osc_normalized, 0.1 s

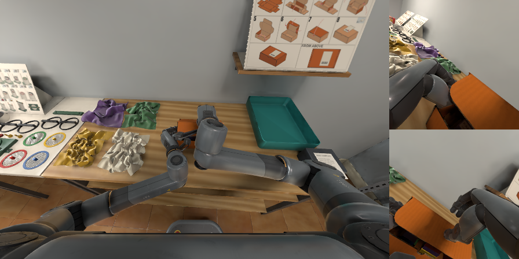R 506 -33 996, 40 -2 -91, 91 -3 40, 41, tips 17 18 124, 26 75 125, 6 75 125, -15 76 121. L 533 86 910, 85 -33 -42, -41 -90 -13, 0, tips 16 -35 124, 24 -52 125, 6 -49 122, -13 -48 120. Base. Head 0 50. Camera 126 0 1398, 64 0 -77, 0 -100 0

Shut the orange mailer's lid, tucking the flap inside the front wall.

[-0.005, -0.001, -0.042, 0.000, 0.000, 0.000, 0.15, 0.000, 0.000, 0.000, 0.000, 0.000, 0.000, 0.000, 0.000, 0.000, 0.000, 0.000, 0.000, 0.000, 0.000, 0.000, 0.000, 0.000, 0.000, 1.00, 0.000, 0.000, 0.000, 0.000, 0.000, 0.000, 0.000, 0.000, 0.000, 0.000, 0.000, 0.000, 0.000, 0.000, 0.000, 0.000, 0.000]
